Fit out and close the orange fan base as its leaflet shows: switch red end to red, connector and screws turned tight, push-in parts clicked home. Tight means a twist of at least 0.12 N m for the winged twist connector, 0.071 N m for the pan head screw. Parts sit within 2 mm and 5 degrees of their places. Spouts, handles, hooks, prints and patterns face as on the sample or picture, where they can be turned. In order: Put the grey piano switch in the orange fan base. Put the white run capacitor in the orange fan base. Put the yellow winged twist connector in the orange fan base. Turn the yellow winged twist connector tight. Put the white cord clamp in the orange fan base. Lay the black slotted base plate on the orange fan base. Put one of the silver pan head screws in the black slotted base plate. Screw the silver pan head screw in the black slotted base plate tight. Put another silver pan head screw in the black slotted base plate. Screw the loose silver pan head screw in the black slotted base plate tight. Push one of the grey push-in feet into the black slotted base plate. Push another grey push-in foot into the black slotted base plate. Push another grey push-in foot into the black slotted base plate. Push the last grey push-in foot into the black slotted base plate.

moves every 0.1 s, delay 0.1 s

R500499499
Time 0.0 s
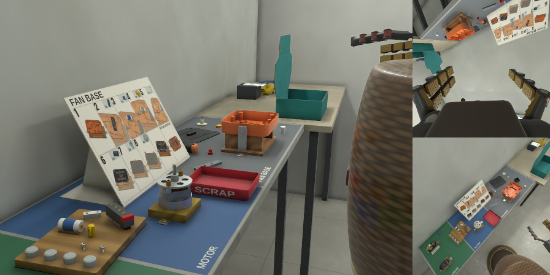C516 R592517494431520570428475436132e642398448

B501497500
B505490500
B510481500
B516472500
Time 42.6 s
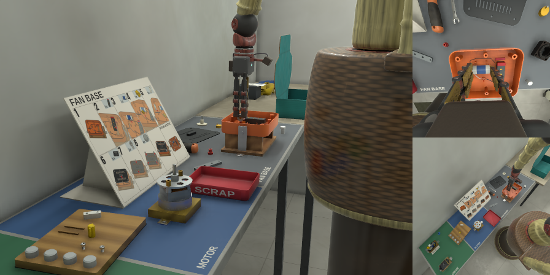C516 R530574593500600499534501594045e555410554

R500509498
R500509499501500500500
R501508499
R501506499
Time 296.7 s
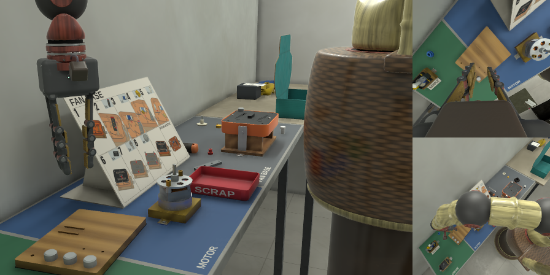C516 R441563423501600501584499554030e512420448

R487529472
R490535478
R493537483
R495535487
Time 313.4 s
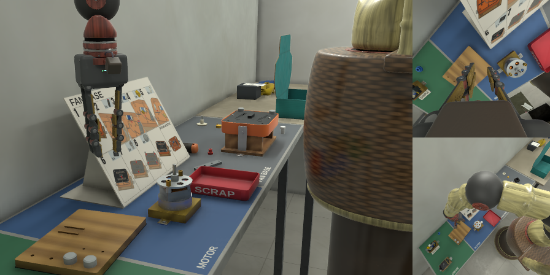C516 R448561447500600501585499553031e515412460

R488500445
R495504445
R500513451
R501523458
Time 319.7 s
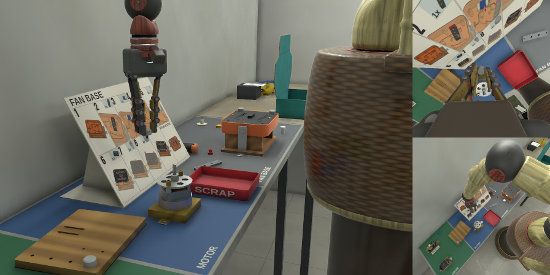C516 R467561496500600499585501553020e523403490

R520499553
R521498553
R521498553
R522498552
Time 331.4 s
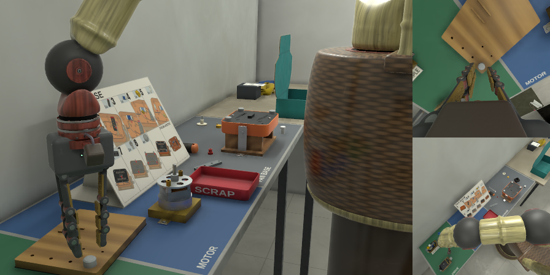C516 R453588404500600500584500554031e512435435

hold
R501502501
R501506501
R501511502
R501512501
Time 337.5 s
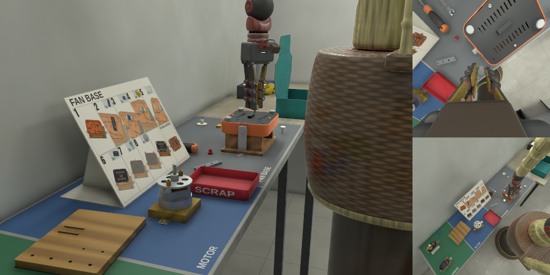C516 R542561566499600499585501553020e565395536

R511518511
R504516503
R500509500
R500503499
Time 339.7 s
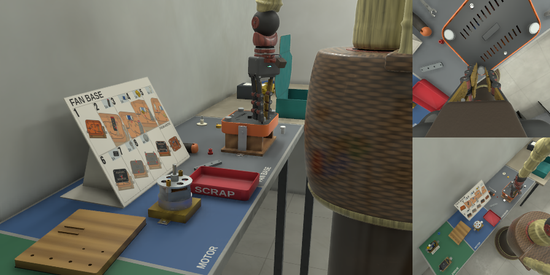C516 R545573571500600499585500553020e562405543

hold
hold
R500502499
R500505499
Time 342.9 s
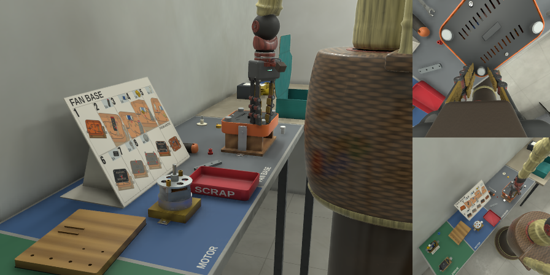C516 R544575571500600499585500553039e562406544

R501486498
R501477497
R504470493
R506464488
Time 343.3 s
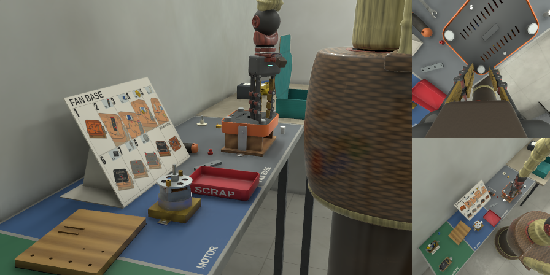C516 R545568570500600500585500553040e565399539

R509460484
R510458482
R510461482
R508466484
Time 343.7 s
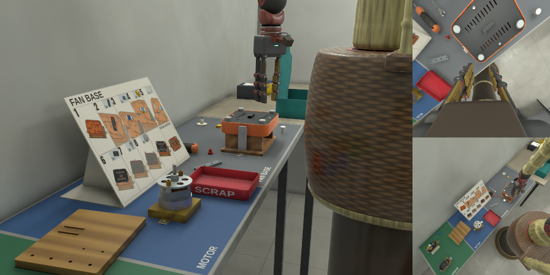C516 R549552564500600500585500553040e572385526

R506475488
R504484493
R502491496
hold
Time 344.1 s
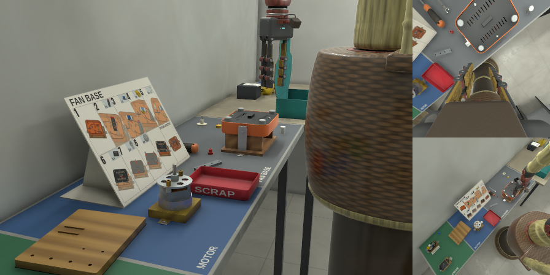C516 R551543560500600500585500553040e576380520

R501498499
hold
hold
hold
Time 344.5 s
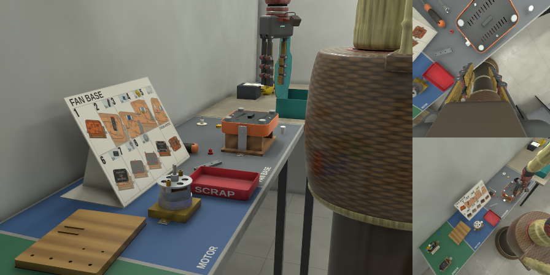C516 R551543560500600499585500553040e576380520

hold
R502499499
hold
hold
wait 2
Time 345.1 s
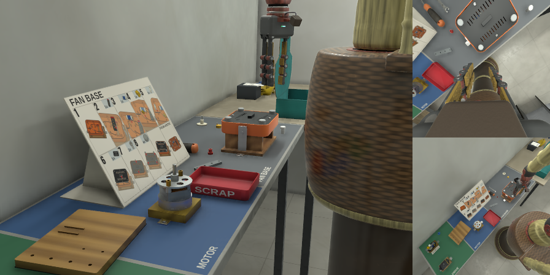C516 R551543560500600499585500553040e576380520

hold
hold
hold
hold
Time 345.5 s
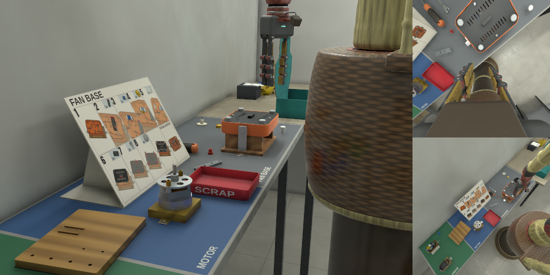C516 R551543560500600499585500553040e576380520

hold
hold
hold
hold
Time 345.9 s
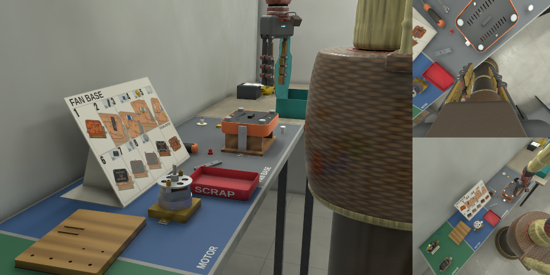C516 R551543560500600499585500553040e576380520

done
